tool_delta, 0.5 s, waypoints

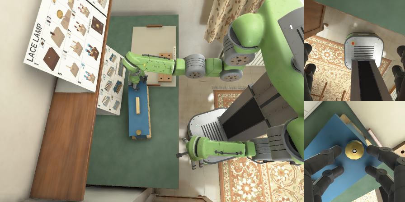R -164 1058 492, 0 100 0, 64 0 77, 37, tips 19 -26 147, 18 26 147, -18 26 146, -18 -26 146. L 122 1034 84, -1 100 0, -27 0 96, 126, tips 18 74 147, 18 -74 147, -18 -74 147, -18 74 147. Base. Camera 1213, -8 94 33, 100 8 0

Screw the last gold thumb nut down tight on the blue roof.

R500501500500500492500i500500500m500500500r500500500 L500500500500500500500 B500500500
